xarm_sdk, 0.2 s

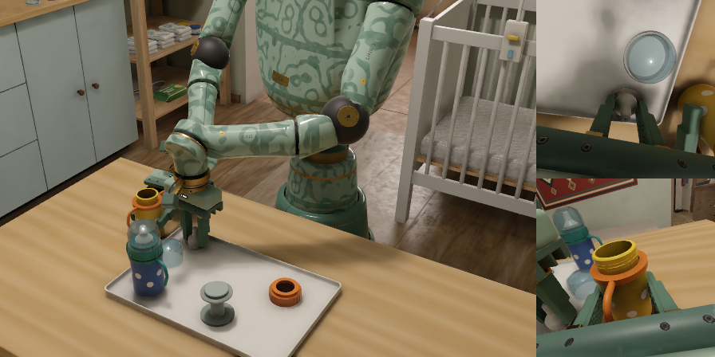R 538 76 44, 86 47 -20, 48 -88 0, 53. L 482 168 27, 0 0 -100, 31 -95 0, 31. Base. Camera 979 1089 763, -51 -70 -50, -81 59 1
right.set_servo_cartesian([538.3, 76.1, 43.9, 179.1, -78.6, 29.8])
right.set_gripper_position(410)
left.set_servo_cartesian([482.3, 168.0, 27.0, -180.0, 0.0, 18.2])
left.set_gripper_position(237)
base.move(0.0, 0.0, 0.0)

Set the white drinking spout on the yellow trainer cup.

right.set_servo_cartesian([538.3, 76.1, 44.0, 179.1, -78.6, 29.8])
right.set_gripper_position(335)
left.set_servo_cartesian([482.3, 168.2, 28.0, -180.0, 0.0, 18.2])
left.set_gripper_position(160)
base.move(0.2, 0.0, 0.0)
